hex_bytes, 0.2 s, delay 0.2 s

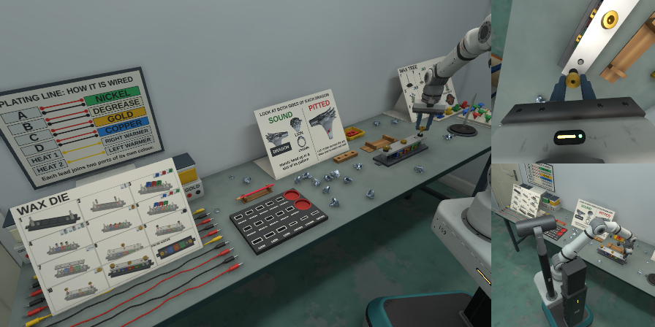R 746 570 1118, 0 100 1, -91 0 42, 27. Base. Camera 670, -5 53 85, 100 9 0

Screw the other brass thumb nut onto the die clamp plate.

7FF800841800800800D61800800800
